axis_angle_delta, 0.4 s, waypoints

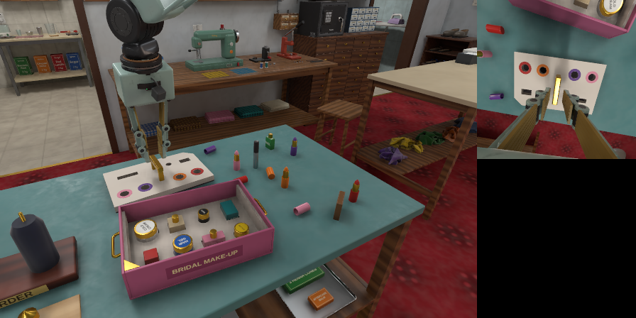R 951 623 101, 15 1 -99, -6 100 0, 33. Camera 228 739 478, 76 -41 -50, -47 -88 0

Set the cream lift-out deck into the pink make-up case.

position: 0.0 -0.1 -3.5; gripper: 2.9
